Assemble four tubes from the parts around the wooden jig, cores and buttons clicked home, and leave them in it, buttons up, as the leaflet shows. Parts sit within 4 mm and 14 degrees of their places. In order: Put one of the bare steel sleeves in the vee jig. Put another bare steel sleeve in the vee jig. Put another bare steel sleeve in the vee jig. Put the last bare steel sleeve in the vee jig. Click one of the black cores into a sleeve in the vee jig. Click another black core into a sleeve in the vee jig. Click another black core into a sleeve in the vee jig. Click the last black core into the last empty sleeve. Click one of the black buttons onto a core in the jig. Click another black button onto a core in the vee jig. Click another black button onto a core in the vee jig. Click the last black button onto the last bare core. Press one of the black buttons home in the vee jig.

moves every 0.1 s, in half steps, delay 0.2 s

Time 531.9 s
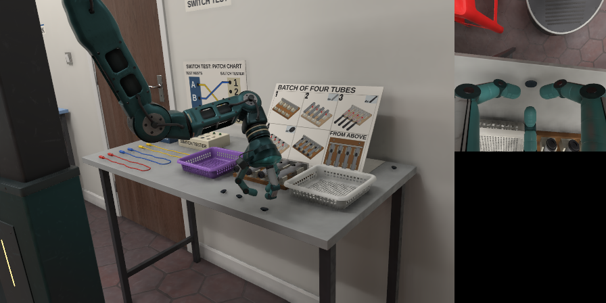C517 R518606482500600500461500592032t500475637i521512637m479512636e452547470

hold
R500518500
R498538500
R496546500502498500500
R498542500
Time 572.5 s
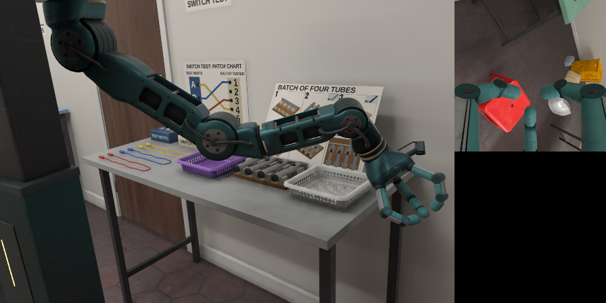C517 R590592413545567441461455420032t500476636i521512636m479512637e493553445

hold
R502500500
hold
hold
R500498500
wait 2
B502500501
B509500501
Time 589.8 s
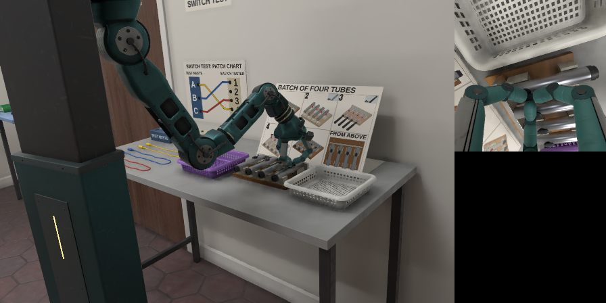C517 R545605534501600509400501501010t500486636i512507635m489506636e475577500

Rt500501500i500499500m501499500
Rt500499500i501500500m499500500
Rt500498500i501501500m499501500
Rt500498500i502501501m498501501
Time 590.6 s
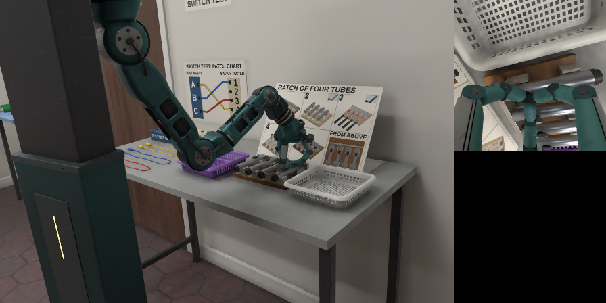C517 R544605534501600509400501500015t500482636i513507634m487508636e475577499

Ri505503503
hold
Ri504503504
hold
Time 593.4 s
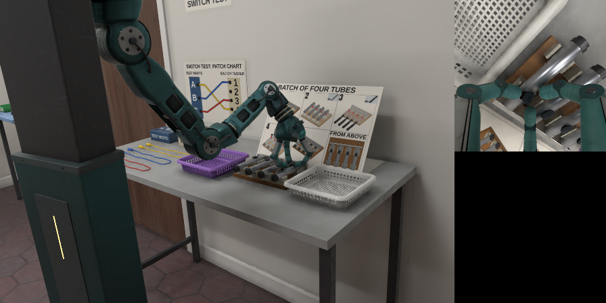C517 R544605535500600501412500548028t500478637i519511637m480511636e479573507

Rt500504500i496497500m504498500
Rt500504500i496498500m504498501
Rt500504500i496497500m504498501
Rt500504500i496497500m504498500
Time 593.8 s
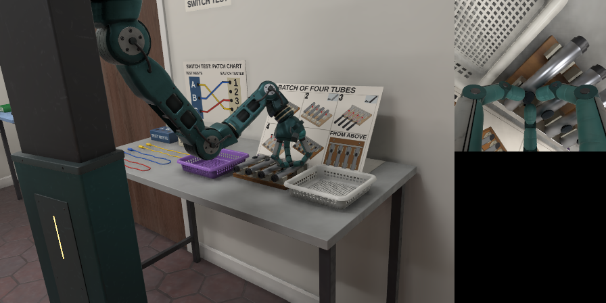C517 R544605535500600501412500548017t500484637i514508637m485509636e479573507

Rt500500499i499499499m502499499
Rt500502497i497498496m504498496
Ri496498496
Rt500504498m504497497
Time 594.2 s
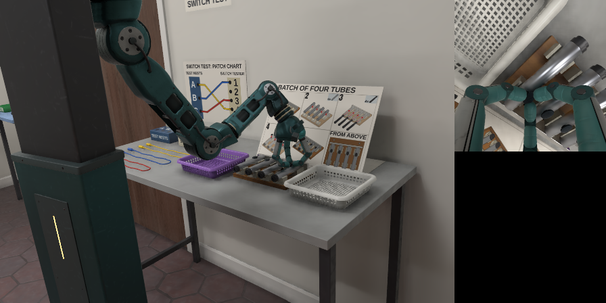C517 R544605535500600501412500548013t500484636i512507636m487507636e479573507

Ri497498499
hold
R500498500
R500496500
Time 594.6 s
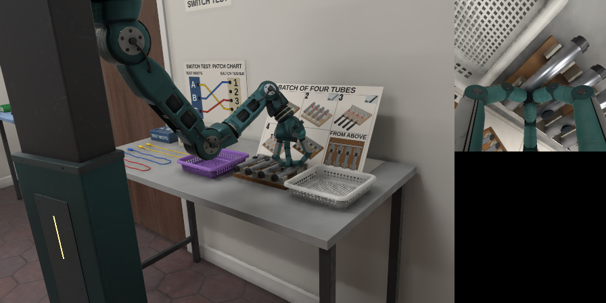C517 R544605535500600501412500548012t500485636i512507636m488507636e479573507

R500496500
R502498500500508500500
R504498500500522500500
R504500500500532500500
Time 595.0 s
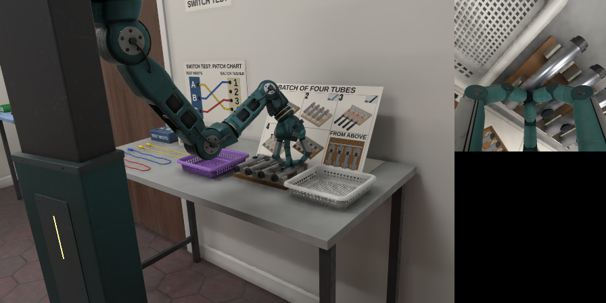C517 R544605535500600501413500549012t500485636i512507636m488507636e479572507

R506500498498536500500
R504500498498528500500
R502500500500514500500
hold
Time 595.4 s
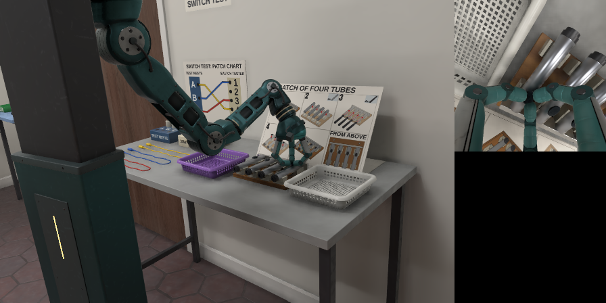C517 R546605534501600500427500568012t500485636i512507636m488507636e482570510

hold
hold
hold
R502504500i497497498m503497499
R500506500
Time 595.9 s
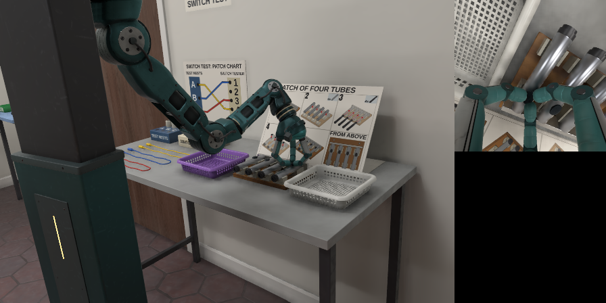C517 R546605534500600500428500570012t500485636i512507636m488507636e482569510

R500504500
Rt500502498i498498498m502498498
Rt500501499i499499499m501499499
Rt500499500i501500500m499500500
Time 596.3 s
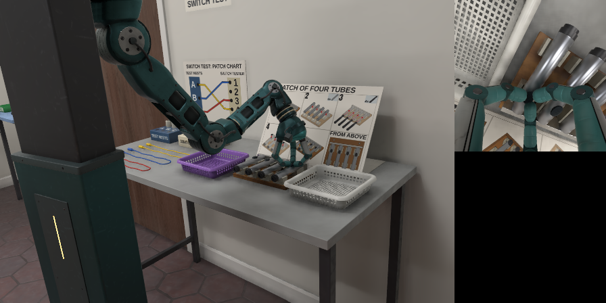C517 R546605534501600500428500569012t500485636i512507636m488507636e482570510

Rt500499500i501501500m499501500
Rt500498500i502501500m498501500
Rt500498500i502501500m497502500
Rt500497500i503502500m496502500
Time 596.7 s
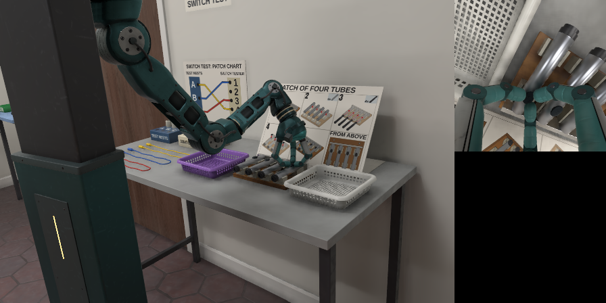C517 R546605534500600500428500569015t500483637i513508636m486508636e482570510

hold
hold
hold
hold
hold
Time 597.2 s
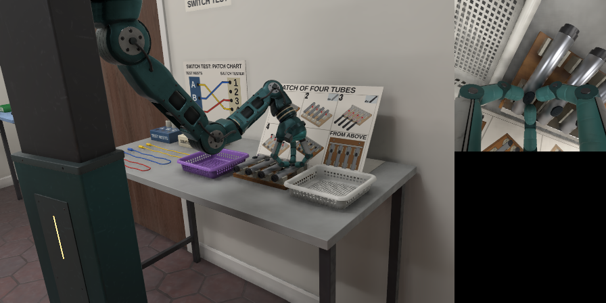C517 R546606534500600500428500569022t500480637i516509636m483510636e482570510

R500490500
R500482498500498500500t500504500i498499501m502499501
R502484498t500506500i496498501m504498501
Rm504498500
Rt500505500i495497500m505497500
Rt500504500i495497500m505497500
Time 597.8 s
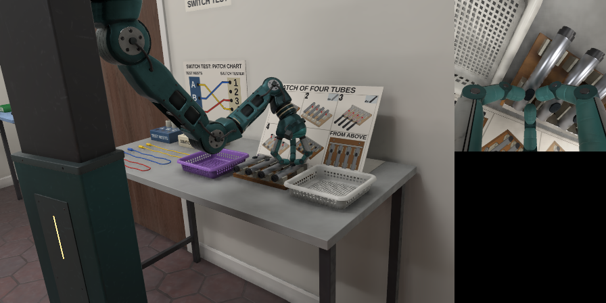C517 R546603534501600500427500569017t500484637i514508637m484509637e483569510

Rt500504500i495497500m505497500
Rt500505500i495497500m505497500
Rt500505500i495497500m505497500
Rt500505500m505497500
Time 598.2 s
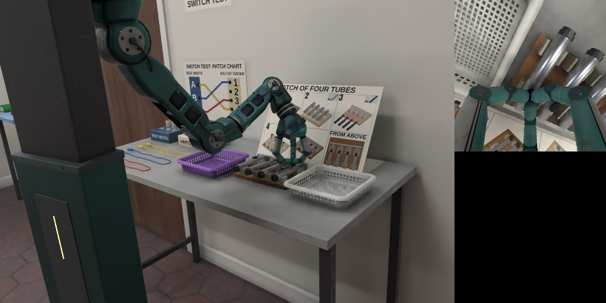C517 R546603534500600500427500569003t500490637i508505637m491505637e483569510

R498506500t500503498i495497497m504498497
R498514500t500504497i494497496m505497496
R498518500
R498522500t500512492i485491488m515492488
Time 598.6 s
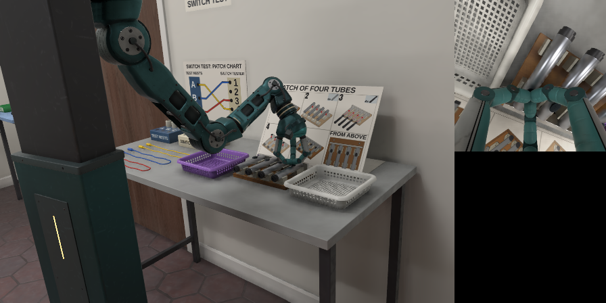C517 R546603534501600500427500569000t500492638i507504638m493504638e483569510

Rt500518485i477487476m523487477
R500518500t500521482i473485470m526485471
hold
hold
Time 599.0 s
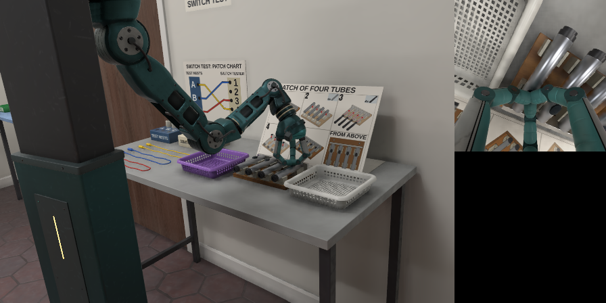C517 R546604534501600501427500569000t500494636i506503636m494503636e482570510

R498496502
R491478509
R474478530t500520482
R456488546
R457504544
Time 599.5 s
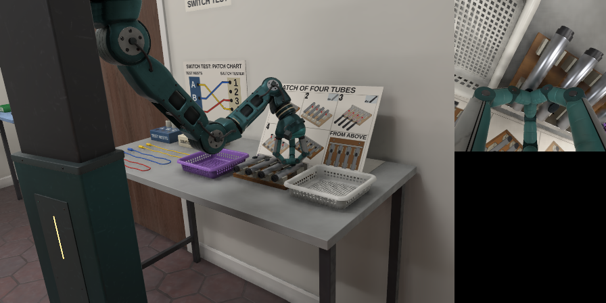C517 R544602536500600500428500569000t500494636i506503637m494503637e482569512

R472516528
R487522513
R498518504
R500510500t500517485i477487475m522487476
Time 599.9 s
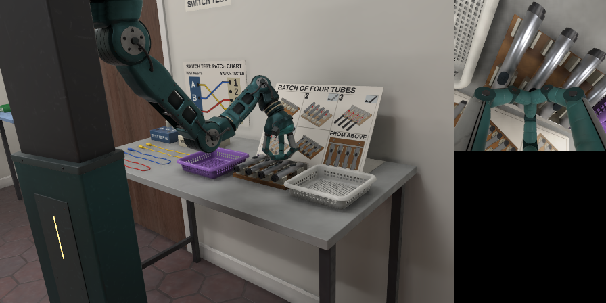C517 R537603543501600500427500569000t500494636i506503637m494503637e478570514

R498508496t500513489i481489482m518490482
Rt500509492i486492487m513492487
R498508496t500505495i491495492m508495492
Rt500501498i496498497m503498497
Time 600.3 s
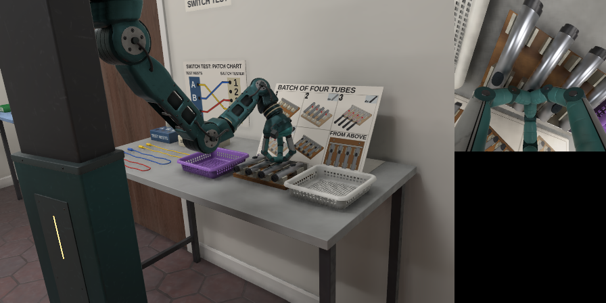C517 R537604543501600501428500569000t500494636i506503637m494503636e478570514

Rt500500499i498499499m501499499
Ri498499499
hold
Rt500501500
R500504498i498499499m501499499
